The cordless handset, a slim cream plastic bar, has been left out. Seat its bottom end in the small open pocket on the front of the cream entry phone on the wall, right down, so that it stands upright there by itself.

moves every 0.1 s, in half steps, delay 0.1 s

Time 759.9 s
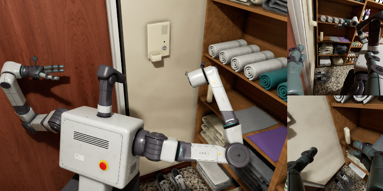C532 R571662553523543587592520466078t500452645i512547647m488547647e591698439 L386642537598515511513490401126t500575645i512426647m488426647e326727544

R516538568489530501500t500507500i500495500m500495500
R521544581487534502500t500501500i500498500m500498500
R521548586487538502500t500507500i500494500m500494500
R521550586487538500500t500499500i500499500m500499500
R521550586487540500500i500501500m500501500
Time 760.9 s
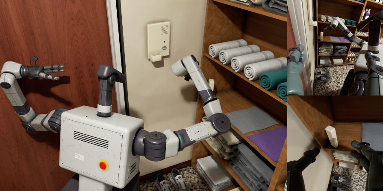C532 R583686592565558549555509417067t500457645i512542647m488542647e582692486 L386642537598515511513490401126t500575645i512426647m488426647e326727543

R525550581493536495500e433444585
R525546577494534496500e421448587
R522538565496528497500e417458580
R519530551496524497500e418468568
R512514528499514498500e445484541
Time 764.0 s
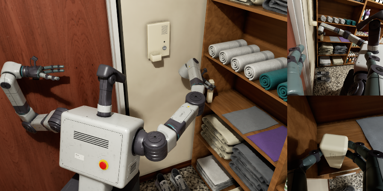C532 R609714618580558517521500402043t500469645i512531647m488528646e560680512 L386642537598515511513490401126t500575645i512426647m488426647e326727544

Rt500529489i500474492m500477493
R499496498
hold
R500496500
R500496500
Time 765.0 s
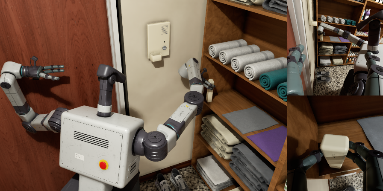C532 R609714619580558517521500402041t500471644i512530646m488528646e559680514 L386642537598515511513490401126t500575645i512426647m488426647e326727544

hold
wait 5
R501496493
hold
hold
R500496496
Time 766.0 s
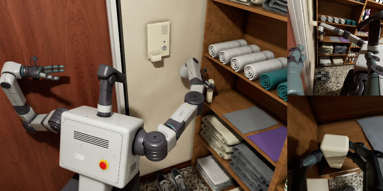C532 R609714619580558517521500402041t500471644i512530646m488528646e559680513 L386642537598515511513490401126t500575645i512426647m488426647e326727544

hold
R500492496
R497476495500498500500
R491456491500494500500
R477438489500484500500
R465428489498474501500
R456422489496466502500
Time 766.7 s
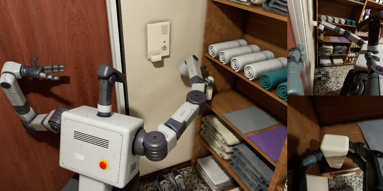C532 R607706618579557521526500404041t500471644i512530646m488528646e562677510 L386642537598515511513490401126t500575645i512426647m488426647e326727544

R453418490495464503500
R451416491495462503500
R451418491497460504500
R450416490497460504500
R451418491497460504500
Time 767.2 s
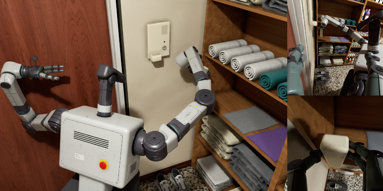C532 R594686617567560543556497417041t500471644i512530646m488528646e570670500 L386642537598515511513490401126t500575645i512426647m488426647e326727544

R449418492498460501500
R449420492498460501500
R451420491499462503500
R453422492499462503500
R451420491500460500500
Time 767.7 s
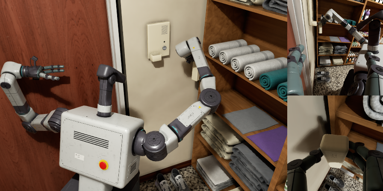C532 R580666616547562563581497442041t500471644i512530646m488528646e573665495 L386642537598515511513490401126t500575645i512426647m488426647e326727544

R451422491500460500500
R450422490500460500500
R450422490501460502500
R451422487501460502500
R449426488500460500500
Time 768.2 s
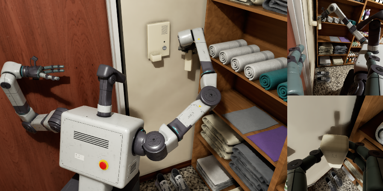C532 R566646615522562575596497474041t500471644i512530646m488528646e571661494 L386642537598515511513490401126t500575645i512426647m488426647e326727544

R449428488500460500500
R448426486503460501500
R447428484504460503500
R447430484504460503500
R448432486504462503500
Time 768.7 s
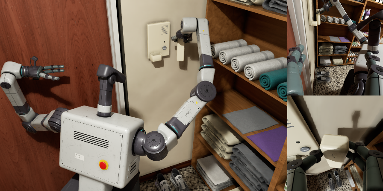C532 R552628613494562578599497510041t500471644i512530646m488528646e565655498 L386642537598515511513490401126t500575645i512426647m488426647e326727544

R445434485504460500500
R448438486504462500500
R453442486504466500500
R461450489503472501500
R468460489503478501500
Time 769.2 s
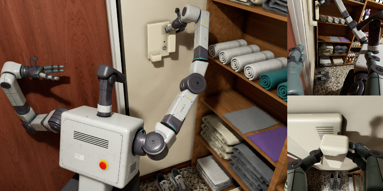C532 R538612611467559574591497542041t500471644i512530646m488528646e552646504 L386642537598515511513490401126t500575645i512426647m488426647e326727544

R480478492503488501500
R495492494
hold
hold
hold
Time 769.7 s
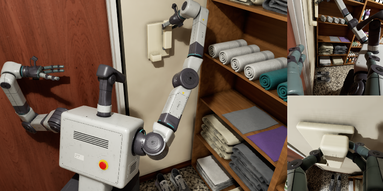C532 R533607610460558571586497551041t500471644i512530646m488528646e545642505 L386642537598515511513490401126t500575645i512426647m488426647e326727544

R499496494
hold
R499498494t500528490i500473491m500478493
R499498494500498500500
hold
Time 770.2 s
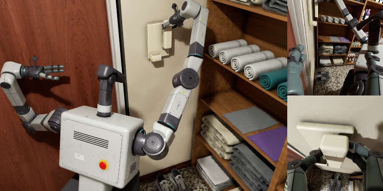C532 R533607610460558571586497551041t500471644i512530646m488528646e545642505 L386642537598515511513490401126t500575645i512426647m488426647e326727544

hold
hold
R477502489503500501500
R449508483504500503500
R433514482504500503500
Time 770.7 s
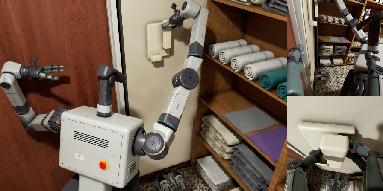C532 R531607609459558571585497552041t500471645i512530646m488528646e546643505 L386642537598515511513490401126t500575645i512426647m488426647e326727544

R434512484504498503500
R445514485
R462518488503498501500
R482524491
R497528495501500502500
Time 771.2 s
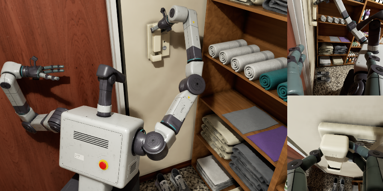C532 R516612607458556572585496552041t500471645i512530646m488528646e554651505 L385642537598515511513490401126t500575645i512426647m488426647e326727544

R503530496
R501530497
R500530496
R500528496
R502528495
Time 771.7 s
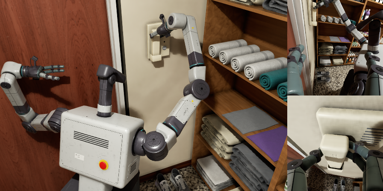C532 R515620607458555572585497552041t500471645i512530646m488528646e560658505 L386642537598515511513490401126t500575645i512426647m488426647e326727544

R500524496
R503514496
hold
hold
hold
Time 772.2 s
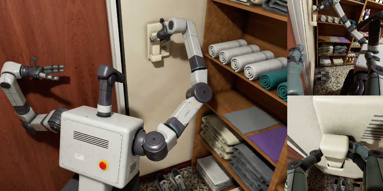C532 R515625606458555572585497552041t500471644i512530646m488528646e562661504 L386642537598515511513490401126t500575645i512426647m488426647e326727544

Rt500514496i500486496m500489497
Rt500501500i500499500m500499500
R501504497t500499500i500501500m500501500
Rt500499500i500501500m500501500
Rt500499500i500502500m500502500
Rt500498500i500503500m500503500
Rt500491500i500508500m500509500
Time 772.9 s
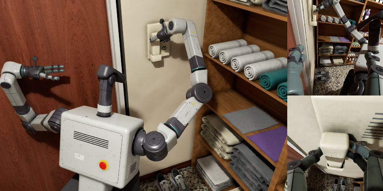C532 R515626607458555572585497552046t500468645i512532646m488530646e563662504 L386642537598515511513490401126t500575645i512426647m488426647e326727544

Ri500506500m500509500
hold
Ri500502500
hold
hold
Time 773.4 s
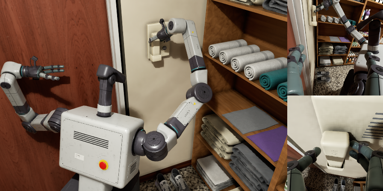C532 R515625607458555572585497552062t500460645i512539647m488539646e563662504 L386642537598515511513490401126t500575645i512426647m488426647e326727544

R506496486t500495501i500505500m500505500
R514492466t500489501i500511500m500511500
R524486445t500486500i500514500m500514500
R534482429
R534482422
R532484426t500498500
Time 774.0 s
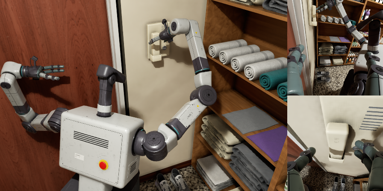C532 R519624597458555572585497552088t500447645i512552647m488552646e568663499 L386642537598515511513490401126t500575645i512426647m488426647e326727544

R528484432
R524486441
R517490458
hold
R504496494
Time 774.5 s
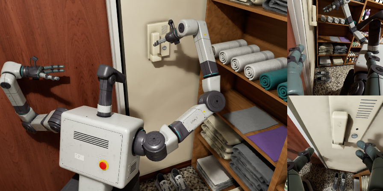C532 R525621582458555572585497552092t500445645i512554647m488554646e575664490 L386642537598515511513490401126t500575645i512426647m488426647e326727544

hold
hold
hold
hold
R502498499
hold
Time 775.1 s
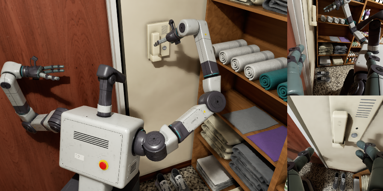C532 R526620581458555572585497552092t500445645i512554647m488554646e575664490 L386642537598515511513490401126t500575645i512426647m488426647e326727544

hold
hold
hold
hold
hold
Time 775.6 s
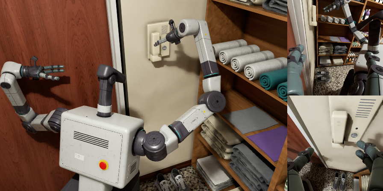C532 R526621581458555572585497552092t500445645i512554647m488554646e575664490 L386642537598515511513490401126t500575645i512426647m488426647e326727544

hold
hold
hold
hold
hold
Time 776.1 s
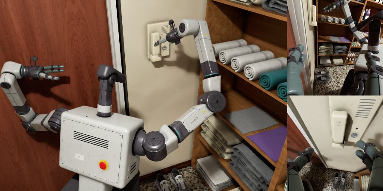C532 R526621581458555572585497552092t500445645i512554647m488554646e575664490 L386642537598515511513490401126t500575645i512426647m488426647e326727544

done
